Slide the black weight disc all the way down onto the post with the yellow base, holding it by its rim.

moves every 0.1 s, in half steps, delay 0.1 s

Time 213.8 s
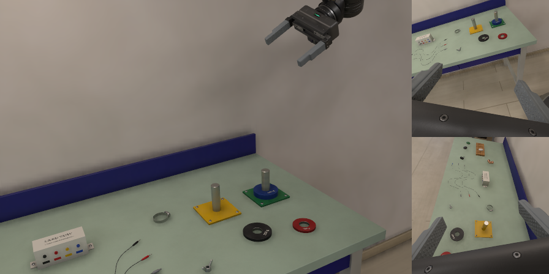C521 R543539488419551471449465579110e643500552 L573581341462542583589542519110e656554255

hold
R498512497499502498500
R493530490498506494500
R488556484496510488500
R483578476496514483500
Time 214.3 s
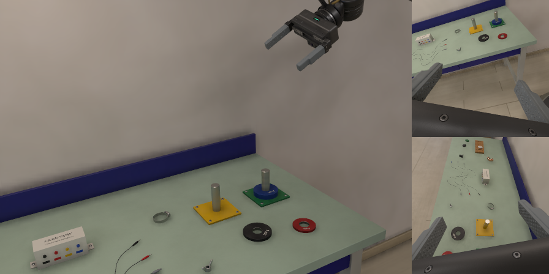C521 R542543487420553473451467580110e640501552 L574581341462542583589542519110e656554255

R479594471496518481500
R478604469495522479500
R480610468494522477500
R480610468494522477500
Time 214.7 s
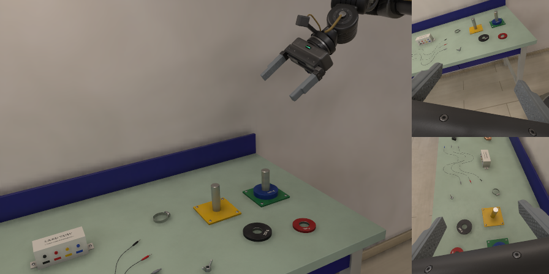C521 R538562481425563480457476587110e621514550 L573581341462542583589542519110e656553255

R480610468495522479500e404620448
R480610468495522479500e421582444
R480608468497522478500e430550449
R482608468495522476500e438540451
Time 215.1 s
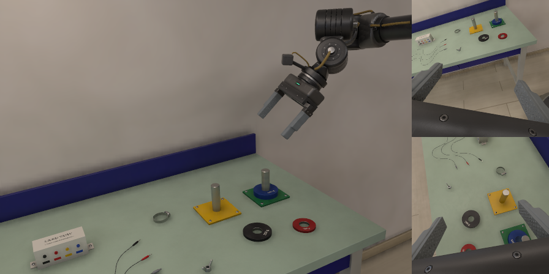C521 R533585474433573488468486594110e602537541 L573581341462542583589542519110e656554255

R481608470494522477500e446534452
R480610472494522477500e454544449
R481610474495522479500e461554449
R483610473495522479500
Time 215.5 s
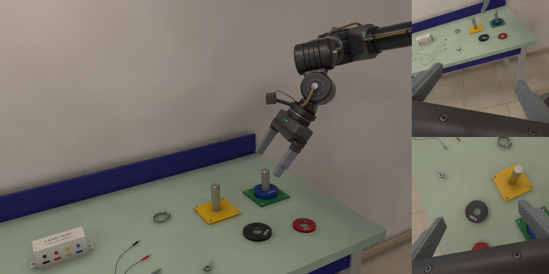C521 R529607468444583494481494598110e590545531 L573582341462542583589542519110e656554255

R484602477495520479500
R486590483494516482500
R490570490496512488500
R493552493
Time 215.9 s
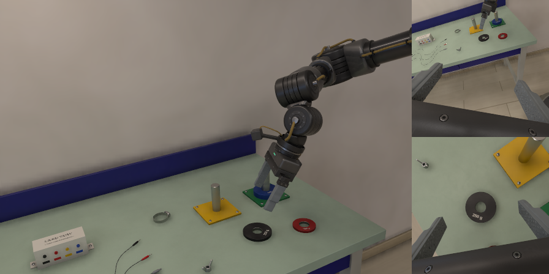C521 R526627464455589498494499600110e585556521 L573582341462542583589542519110e656553255

R495534496
R497522500
R498510501
R500504500
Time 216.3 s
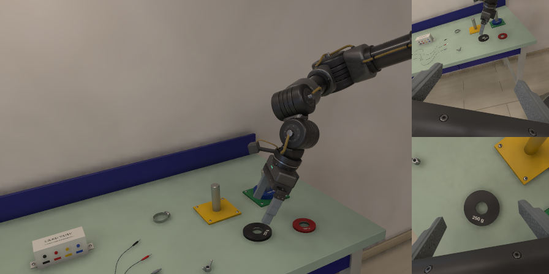C521 R525634463456590498495500600110e585561518 L573581341462542583589542519110e656553255

hold
hold
hold
R493516500500500500494
R484534499500500500481
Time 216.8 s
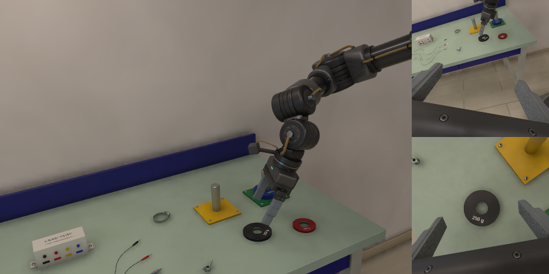C521 R525634463456590498495500600110e585561518 L573581341462542583589542519110e656554255

R482552496
R482556496
R490552497
R494538499
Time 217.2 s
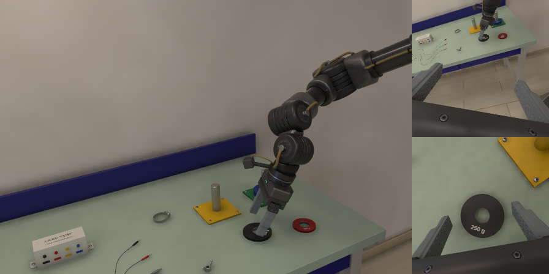C521 R521644463457590498495500600091e585565515 L573582341462542583589542519110e656554255

R500524500
R500514500
hold
R500502500
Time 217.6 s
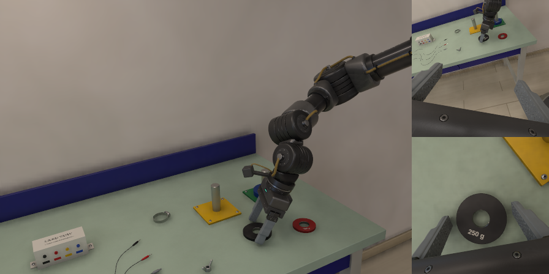C521 R521649463456590498495500600091e586568514 L573581341462542583589542519110e656553255

hold
hold
R500500500500500500460
R500500500500500500460
R500500500500500500460
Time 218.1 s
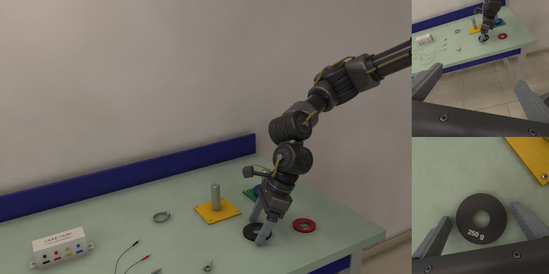C521 R521649463456590498495500600087e586568514 L573581341462542583589542519110e656554255

R500498500500500500460
R500498500500500500490
R500498500500500500490
R500490500500500500490
R500476500
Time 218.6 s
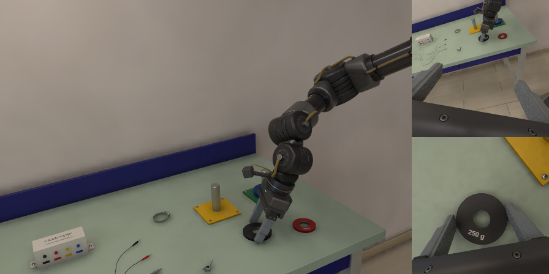C521 R521649463456590498495500600075e586568514 L573581341462542583589542519110e656554255

R497456502
R493438507500502500500
R484422519500504500500
R470414534500506500500
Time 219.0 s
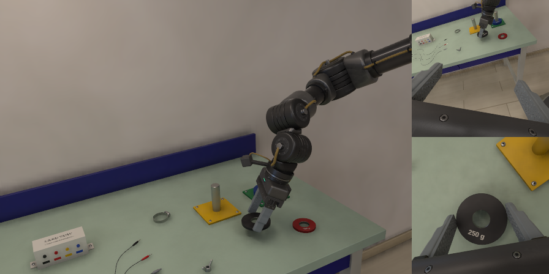C521 R520640464456590498496500600075e585565516 L573581341462542583589542519110e656554255

R457420550500506500500
R446432563500506500500
R441446572500506500500
R436456575500506500500
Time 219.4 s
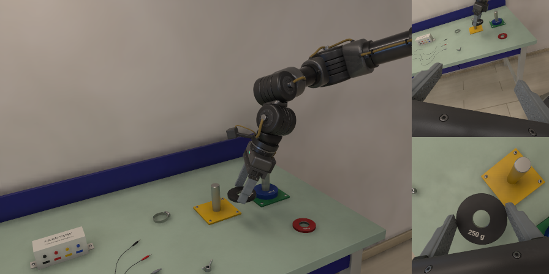C521 R511625474456590500500500600075e583556519 L573581341462542583589542519110e656554255

R438468571501506502500
R445480564
R457496550501502502500
R469512536
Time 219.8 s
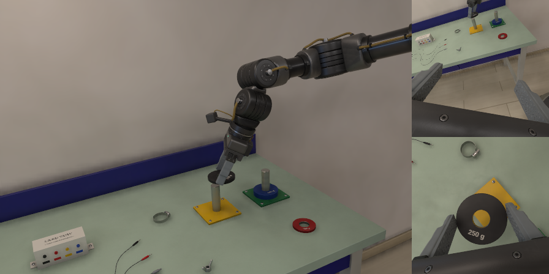C521 R499620488456590501503500600075e581551519 L573582341462542583589542519110e656554255

R483522522
R493522510
R498514501
hold
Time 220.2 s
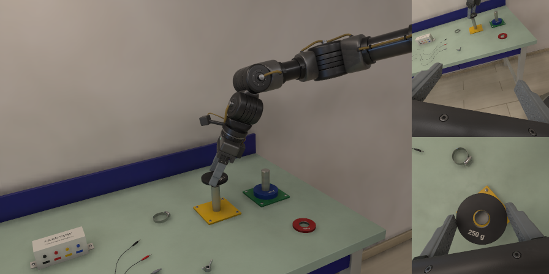C521 R495624492456590502504500600075e580552518 L573582341462542583589542519110e656554255

hold
hold
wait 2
R502504499
R502510499
